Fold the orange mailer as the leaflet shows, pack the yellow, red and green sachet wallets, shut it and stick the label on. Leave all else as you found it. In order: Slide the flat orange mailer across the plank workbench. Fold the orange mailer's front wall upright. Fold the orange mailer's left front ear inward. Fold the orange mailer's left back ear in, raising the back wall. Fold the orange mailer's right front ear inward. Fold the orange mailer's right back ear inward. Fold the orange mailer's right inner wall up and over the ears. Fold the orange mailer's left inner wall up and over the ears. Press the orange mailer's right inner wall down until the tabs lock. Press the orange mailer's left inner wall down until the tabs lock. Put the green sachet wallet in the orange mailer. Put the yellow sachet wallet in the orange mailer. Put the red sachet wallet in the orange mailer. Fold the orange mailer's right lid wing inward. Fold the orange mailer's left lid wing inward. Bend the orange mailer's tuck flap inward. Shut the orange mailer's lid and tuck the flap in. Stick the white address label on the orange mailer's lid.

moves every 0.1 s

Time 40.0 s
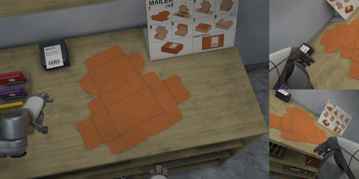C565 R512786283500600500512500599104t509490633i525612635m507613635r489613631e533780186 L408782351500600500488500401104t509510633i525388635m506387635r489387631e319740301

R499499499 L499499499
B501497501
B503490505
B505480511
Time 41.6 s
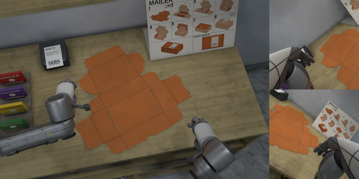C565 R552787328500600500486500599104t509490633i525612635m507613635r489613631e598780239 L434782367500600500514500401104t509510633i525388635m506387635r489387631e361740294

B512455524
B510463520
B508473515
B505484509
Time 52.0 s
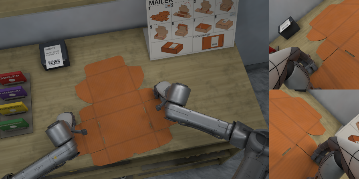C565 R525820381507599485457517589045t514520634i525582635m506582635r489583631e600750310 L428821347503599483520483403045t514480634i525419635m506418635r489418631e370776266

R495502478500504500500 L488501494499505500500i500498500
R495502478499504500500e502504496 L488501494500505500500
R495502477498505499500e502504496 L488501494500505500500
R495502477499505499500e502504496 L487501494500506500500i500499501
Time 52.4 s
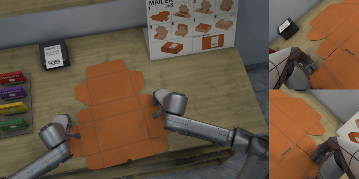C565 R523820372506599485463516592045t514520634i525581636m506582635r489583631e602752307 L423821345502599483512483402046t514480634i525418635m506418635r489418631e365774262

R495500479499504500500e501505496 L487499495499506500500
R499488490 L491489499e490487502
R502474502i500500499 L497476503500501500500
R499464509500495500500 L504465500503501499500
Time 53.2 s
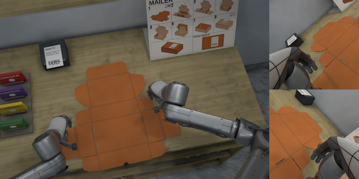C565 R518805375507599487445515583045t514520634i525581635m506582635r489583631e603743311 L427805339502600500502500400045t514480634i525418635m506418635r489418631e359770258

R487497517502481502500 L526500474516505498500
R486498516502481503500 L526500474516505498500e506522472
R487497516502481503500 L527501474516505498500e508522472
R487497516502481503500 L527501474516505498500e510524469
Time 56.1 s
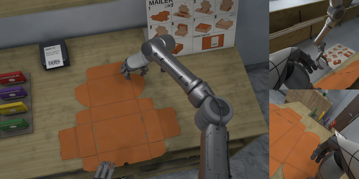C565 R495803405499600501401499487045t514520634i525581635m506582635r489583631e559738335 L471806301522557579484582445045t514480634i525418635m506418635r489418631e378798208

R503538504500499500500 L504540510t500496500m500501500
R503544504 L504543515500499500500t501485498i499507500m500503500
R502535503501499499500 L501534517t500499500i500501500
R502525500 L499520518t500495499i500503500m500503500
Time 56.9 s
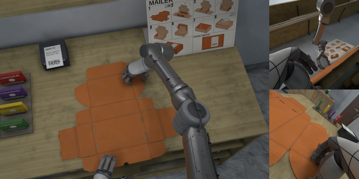C565 R496821407499600501401500485045t514520634i525580635m506582635r489583631e542744334 L471823312521557579485582445039t514477634i524421635m506421635r489421631e381800217

Rt500500501
hold
Ri499503501 L500500500
R501508498500500500500 L500496500500499499500t501496500i500502500m500503500r500504500
L499490500500498497500t501494500i500503500m500505500r500505500
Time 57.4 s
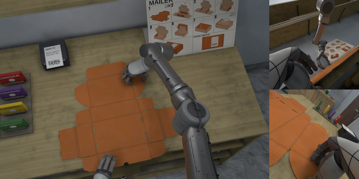C565 R496821407499600501401499485045t513520634i525580635m506582635r489583631e541744334 L471822312521557579485582445038t514476634i524422635m506422635r489422631e381800217

L498487499499497496500i500503500r500505500
Ri499504500 L498488499499497496500t500501500i500503500m500505500r500505500
L498489501500496496500i500503500m500505500r500505500
Ri500505500 L498490503500496495500i500503501m500505500r500505500e503502500
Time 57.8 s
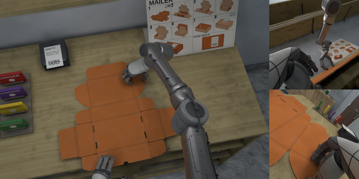C565 R496821407500600501401500485045t514520634i524581635m506582635r489583631e541744335 L470818311521557580493582443031t514475634i524426635m506429635r489429631e383801214

L498490503500497495500i500503501m500505500r500505500
L498490503500497496500i500504500m500505500r500505500
Ri500504501 L498490503500496496500i500506500m500505500r500505500
L498490504500496496500i500506500m500505500r500505500
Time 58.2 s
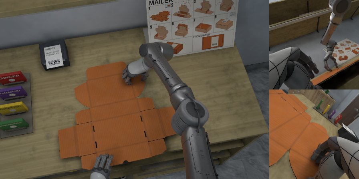C565 R496821407500600501401500485045t514520634i525581635m506582635r489583631e541744335 L469814312521556580500582443028t514476634i524430636m506434635r489434631e384802214

L498490504499497496500i500506500m500505500r500505500
L499490503499497496500i500506500m500505500r500505500
Ri500505501 L499490503500496496500i500506500m500505500r500505500
L499490503500496496500i500506500m500505500r500505500
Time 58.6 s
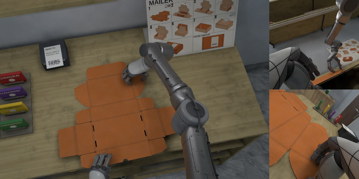C565 R496821407500600501401500485045t514520634i525581635m506582635r489583631e541744335 L468810314521555581508581442021t514476634i525437636m506440635r489440631e387803212

L499493503500497496500i500507500m500504500
Lt501492499i500503499m500500499r500504500
Rt500499500 L500499501t502481496i499507496m500502498
Lt503471492i497512493m500505497
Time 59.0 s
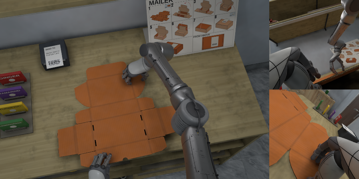C565 R496821407500600501401500485045t514520634i525581635m506582635r489583631e541744335 L468807315520554582513581443008t515469634i524446636m506444634r489446632e388804212

Lt503469488i497513491m500507496
Ri500506501 Lt502478492i498508495r500506497
Lt502477490i499510494r500508496
Lt501477490
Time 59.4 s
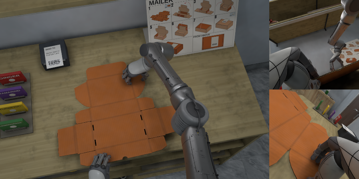C565 R496821407499600501401499485045t514520634i525581635m506582635r489583631e541744335 L468807315520554582513581443000t517463632i521449632m507446633r489445632e388804212

Rt500499500 Lt502474489i500514494m499509497r500507497
L500500501t502474490
Lt502474490i500513495
L500500502t502473489
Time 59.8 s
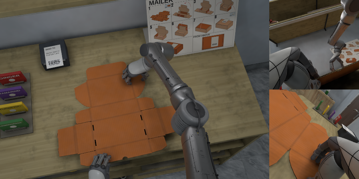C565 R496821407499600501401499485045t514520634i525581635m506582635r489583631e541744335 L468807315520554582513581443000t516464633i523450633m507448634r488447631e388804212

Ri501507500 Lt502472488i498510495
Lt502471488i496508496
Rt500499501 L500498503498500500500t502471488i498509495
Ri501507501 L498487509493500499500t502471488i501512494
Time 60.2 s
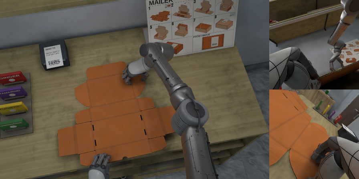C565 R496821407499600501401500485045t514520634i525582635m506582635r489583631e541744335 L468807315520555581513581442000t516464633i522450633m507448634r488447631e388804212

L496474517488499497500t502471488i499510495e511505508
L496468522486499496500t502471488i497509496e513505519
Ri501505501 L496469525485499496500t502471488e511504531
L496472528485500497500t502471488
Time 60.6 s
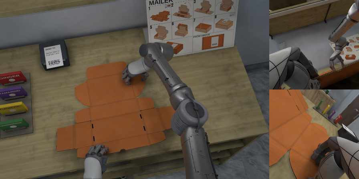C565 R496821407500600501401500485047t513520634i525583635m506582635r489583631e540744335 L466797320523566571516570430000t516464633i522451633m507449634r488448631e392805218

Ri501504501 L496474529485500498500t502472488i500511494
L496476530486499497500t501472488
L495478531486499497500t501472488i501512494m499507496e507491554
L494480533485500497500t501472488i501513494
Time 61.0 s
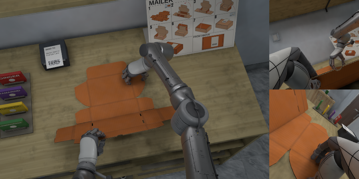C565 R496821407499600501401499485047t513519634i525583636m506582635r489583631e541744335 L464785332527580554519551416000t516463633i519450633m507449634r488449631e394803238

Ri500504501 L494482535485500498500t501472488
Ri500503501 L494485536485499498500t500473489i500512494
R502508497 L495488534486499498500t500473488i497510495m498508495r500503499
Rt500501499 L497494522t500473488
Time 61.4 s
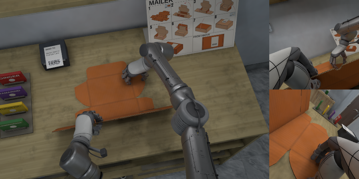C565 R496821407499600501401499485047t513519634i525582636m506582635r489583631e541744335 L461779346531588536521531407000t517462632i522449634m507449634r488449631e397796259

Ri500503500 L500499509497500500500t500473488i499512493
Ri500503500 L501501501t500474489i497512494m500508495r501504498
Rt500501500 Lt500474489i498513493
L500501503499499500500t500474489i501515492
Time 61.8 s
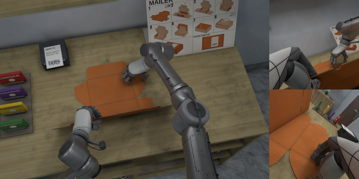C565 R496821407499600501401499485047t513519633i525583636m506582635r489583631e541744334 L460778348531589534521529406000t517462632i521449634m508448634r489448631e397795261

Rt500503500i500499500 L498500516496500499500t500474489i499514493m498509494e498491514
Rt500507500i500495500m500498500 L495499530492500498500t500474489i497511495e498483526
Rt501512499i500493499m500497500 L493500538489500498500t500474489i497510495
Rt501512499 L492502540489500498500t500474489m497509495r500503499
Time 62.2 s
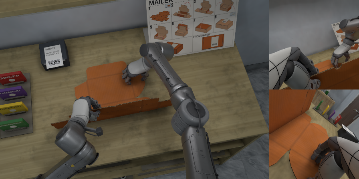C565 R496821407499600501401499485045t514520634i525582636m506580635r489583631e541744334 L458776357533591525521519404000t517462632i525448634m508449633r489449631e397789271

Rt501510499 L492506540489500498500t500475489i496512494
Rt500506499i500497500 L493510539489500498500t500475490
Rt500503500i500499500m500501500 L493513537491500498500t499476490i496514493m500509495
Rt500502500i500501500 L493516535492500498500t499476490m500508495
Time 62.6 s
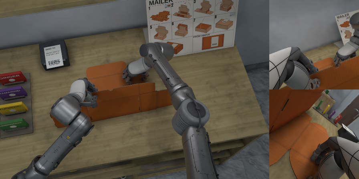C565 R497821407500600501401500485041t514522634i525579635m506579635r489583631e542744334 L455778373536593511521503402000t517460631i523446635m506448634r489449631e399781282

Rt500501500m500502500 L494518531494499499500t499477491i497517492m499509495r500504498
L494519527496499500500t499478491i501520490m499510494
L495519522497499500500t498479491m502509495
Rt500500501i500502501 L497517517t498479492i497518491
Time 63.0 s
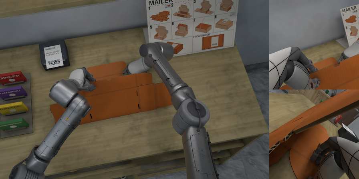C565 R497821407500600501401500485041t514522634i525579634m506580635r489583631e542744334 L452783384538593504521495402000t517459631i524446635m505448634r489449631e401775288

L499512509t498479492m500510494
L501508502500500500500t498479492m497511493
Rt500499500 Lt497479492i497519490
L501506499t497480492
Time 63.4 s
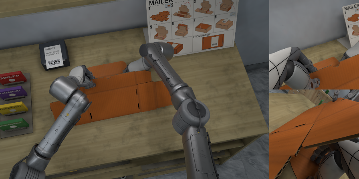C565 R497821407500600501401500485042t514522634i525579635m506581635r489583631e542744334 L452785387538592503521494402000t517459631i523445635m505448634r489449631e401775289

Lt497480492m501510494
Lt497480492
Lt497480492m499511493
Lt497480492
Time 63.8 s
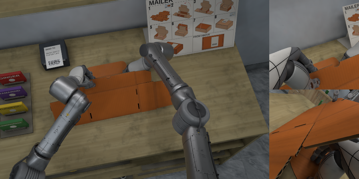C565 R496821407500600501401500485042t514521634i525578635m506581635r489583631e542744334 L452785387538592503522494403000t517459631i524445635m509447634r489449631e401775289

Lt497480492m497512492
Lt497480492r500503498
Rm500501500 Lt497480492
Lt496481492m500511494
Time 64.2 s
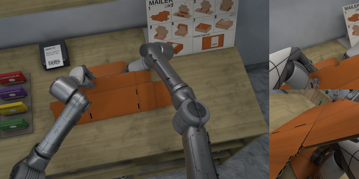C565 R496821407500600501401500485042t514521634i525578635m506581635r489583631e542744334 L452785387538592503522495403000t517459631i524445635m504448634r489449631e401775288

Lt496481492m501510494r500503499
Lt496481492i496520490m500511493
Lt496481493m497512492
Lt496481493m500511493
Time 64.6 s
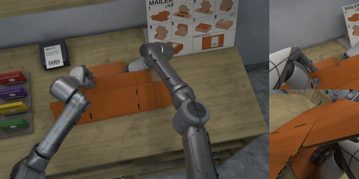C565 R496821407499600501401500485042t514521634i525578635m506582635r489583631e542744334 L452785387538592503522495403000t517459631i525445635m503448634r489449631e401775288

Lt496481493m502510494
Lt495481493
Lt495481493r500503499
Lt495481493
Lt495481493m501511494
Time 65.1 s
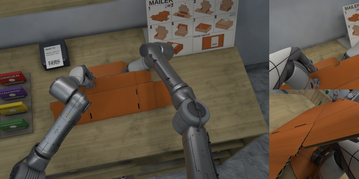C565 R496821407499600501401500485042t514521634i525578635m506582635r489583631e542744334 L452785387538592503522494403000t517459631i525445635m504448634r489449631e401775288

Lt495481493
Lt494481493m500511493
Lt494481493
Lt494481493
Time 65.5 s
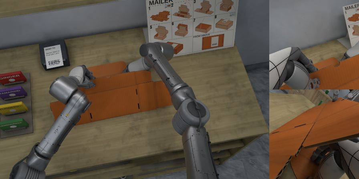C565 R496821407499600501401500485042t514521634i525578635m506582635r489583631e542744334 L452785387538592503522494403000t517459631i525446635m506448634r489449631e401775288

Lt494482493
Lt494482493
Lt494482493i495520489
Lt494482493
Lt494482493
Lt494482494
Lt494482494
Lt493482494
Lt493482493i495520489
Lt493482493i495521489
Lt493482493
Lt493483494
Lt493483494m499512493
Lt493483494
Lt492483494
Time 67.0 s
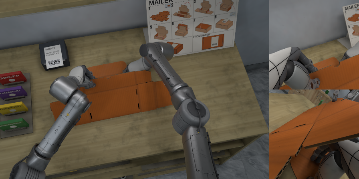C565 R496821407500600501401500485042t514521634i525578635m506582635r489583631e542744334 L452785387538592503522495403000t517459631i524446635m508448634r489449631e401775288

Lt492483494m497511493
Lt492483494
Lt492483494
Lt492483494
Lt492483494
Lt492483494i495522488m497512492
L502504496t493483494
L505495483t493483494e496504495
L508487468t493483494i495521489e494507491
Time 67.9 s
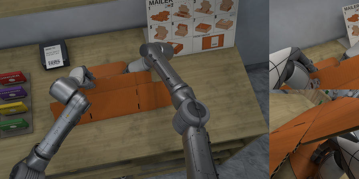C565 R496821407500600501401500485042t514521634i525578635m506582635r489583631e542744334 L452784386538592503522495403000t517460631i525446635m505448634r489449631e401775288

L510486459501500501500t493482494
R501505496 L511489456503501501500t493482493
R504491497 L511493454505501502500t493481493
R508475498e529490502 L511497452507500502500t493480493
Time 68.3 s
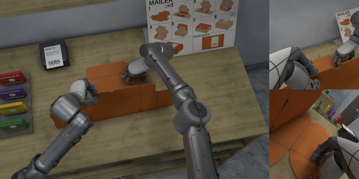C565 R497821407500600501401500485044t514521634i525580635m506582635r489583631e545744334 L456777367537593509522500402000t517462632i524449634m505449633r489449632e399782281

R514460498t500499500i500502500e536484502 L511501451509500502500t493479492i496518490
R521456495i500501500e536484501 L512504449510501502500t493478491
R531460493e538484498 L511509450511501503500t493477491i496516491m500510493
R538465493 L511513453512500503500t493477491
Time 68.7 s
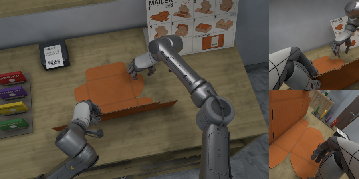C565 R506805406500600501401500485045t514520634i525582635m506582635r489583631e563738334 L461778348534591523521516404000t516463633i524450633m506449633r489449632e397792266

R542468489 L510519456512500503500t493476491m500510494e494522454
R540469483499501500500 L509525458513500503500t493475490i496514492m498508495e492521448
R533472471 L507532462513500503500t494475490e492520442
R523474461499501500500 L507537466512500502500t494474490i496513493m501509495e493517441
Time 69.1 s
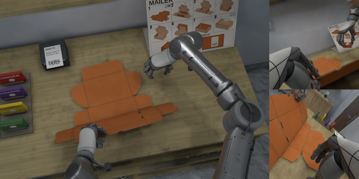C565 R522792399500600502401500486045t514520634i525582635m506582635r489583631e584731328 L464787332529587540521536409000t516465633i524451633m504449633r489449631e395801245

R514477453499502500500 L506542473509501502500t494474489m502509494e493511445
R504481451499502501500 L504545479507501501500t494473489e494507452
R489489453 L502547487504500500500t494473489i496512493e495504461
R474496456 L501545492502500500500t494472489i497510494e498502471
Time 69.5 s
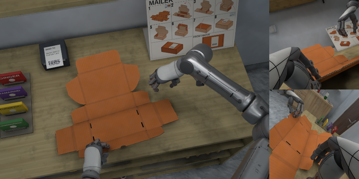C565 R524784380500600502401500488045t514520634i525582635m506582635r489583631e602726317 L466804324526582551519547414000t516466633i524452632m503449632r488450631e393805225

R462503462 L500538496t494472489m502510494e499501481
R456506467499501500500 L499529497t493472489i497511494e499501488
R454510471 L499517498t493473489i498513493m501510495
R455514473 Lt493472489m498507496
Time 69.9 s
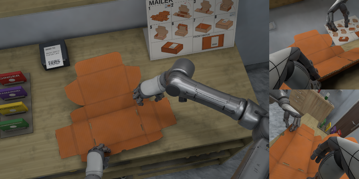C565 R507787366500600501401500489045t514520634i525582635m506582635r489583631e600728318 L466816323526582552519548414000t516466633i524452632m508449632r489449631e393805219

R458523477 Lt493472489i497511494m498507497
R460530483 Lt493472489m499508496
R462536488 Lt493472489m500509495
R467537491 Lt493473489
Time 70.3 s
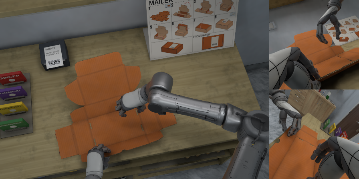C565 R490799359500600500401500489045t514520634i525582635m506582635r489583631e590738322 L467816323526582552519548414000t516465633i523452633m505449633r489449631e393805219

R480524494 Lt493472489
R492509497 Lt493472489m502511493
R499500499 Lt493472489
Lt493472489m501510494
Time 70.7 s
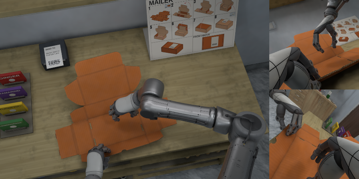C565 R485805357500600500401500489045t514520634i525582635m506582635r489583631e586743323 L466816323526582552519548414000t516465633i523452633m508449633r489449631e393805219

Lt493472489m498507497
Lt493472489
R499500500 Lt493472489m499507496
R499500501 Lt493472489m499508496
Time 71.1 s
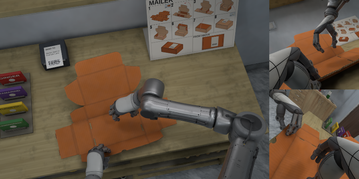C565 R485805357500600501401500489045t514520634i525582635m506582635r489583631e586743323 L467816323526582552519548414000t516465633i523451633m507449633r489449631e393805219

Lt493472489
Lt493472489m498507496
Lt493472489i498511494
Lt493472489r500504498
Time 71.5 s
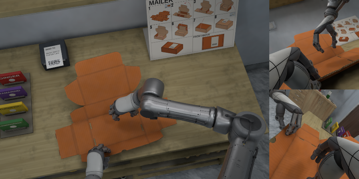C565 R485806358500600501401500489045t514520634i525582635m506582635r489583631e586743323 L467816323526582552519548414000t516465633i523451633m506449633r489449631e393805219

R498507500500498500500t499496500i500504500m500504500r500503500 Lt493472489i498511494m499508495
R495520501500495500500t499493500i500507500m500507500r500507500 Lt492472489i499512494m500509495
R493529501500494500500t498490500i500510500m500510500r500510500 L499502499t492472489
R493530501500495500500t499491500i500508500m500508500r500509500 Lt492472489i498510495m501510494
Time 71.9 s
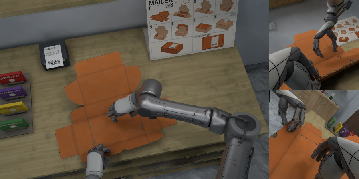C565 R483813358499600500401500484059t513514634i525589635m506589635r489589631e582747323 L466816323526582551519548414000t516465633i524451633m507449633r488449631e393805219

R495525500501497500500r500505500 Lt492472489m499508496
R498518499501498500500 Lt492472488i499511494m497507496
R499513499 Lt493471489m498505498r501505498
R500511499 Lt493472489i501511494m498506498r501504498
